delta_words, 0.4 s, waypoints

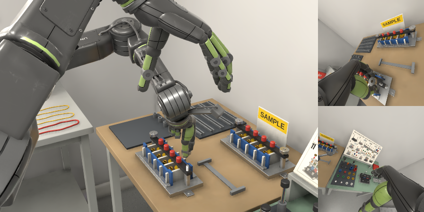R 29 208 520, 0 100 0, 100 0 10, 96, tips 15 -12 123, 21 106 124, 4 106 125, -13 107 122, -28 104 102. L 62 558 884, 0 100 0, -22 0 -97, 21, tips 15 -29 124, 23 -64 125, 6 -65 125, -10 -42 58, -22 -41 52. Base. Camera 1542, -1 43 90, 100 3 0

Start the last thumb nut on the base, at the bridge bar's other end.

R away 1t500500500 L right 1 down 25 near 4 tipright 1 close 15t500495499i500502499m500505498r500500501l500500500 B500500500
